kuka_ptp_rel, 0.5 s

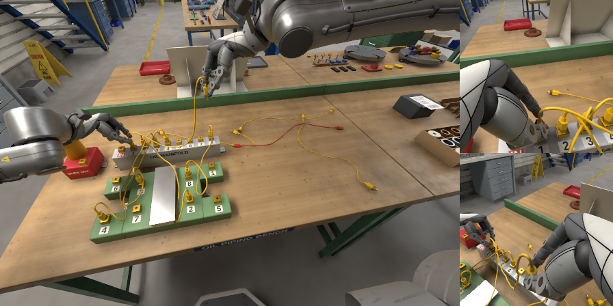R joints 109 68 -89 125 92 -36 73, 570 -23 319, -21 47 -86, 91 41 0, 1, tips 16 38 134, 19 62 137, 7 48 67, -11 47 60. L joints 60 83 -74 124 40 -37 103, 643 260 128, 13 -50 -85, -98 -18 -5, 3, tips 16 -36 134, 17 -63 136, 7 -48 80, -11 -43 71. Torso joints 683. Base. Head -9 46. Camera 135 -11 532, 69 -11 -72, -15 -99 0

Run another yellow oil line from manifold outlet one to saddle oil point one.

R: GRIP(0.0)
R: SET_thumb({thumb_x 0.0, thumb_y -0.4, thumb_z 0.9})
L: PTP_REL {A1 -0.09, A2 -0.03, A3 0.02, A4 -0.03, A5 -0.10, A6 0.02, A7 0.03}
L: GRIP(0.3)
L: SET_thumb({thumb_x 0.4, thumb_y -8.7, thumb_z -2.9})
L: SET_index({index_x 0.9, index_y 9.0, index_z -3.3})
L: SET_ring({ring_x 0.0, ring_y -0.5, ring_z -1.3})
